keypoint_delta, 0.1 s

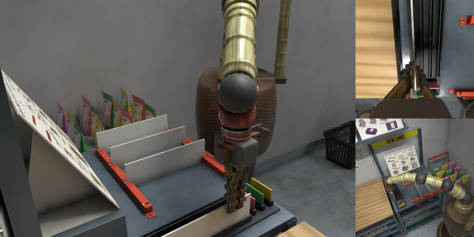R 116 510 653, 0 100 1, -56 -1 83, 3. Base. Camera 600, -1 40 92, 100 3 0

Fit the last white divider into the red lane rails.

R500482500498500503503500496 B500500500
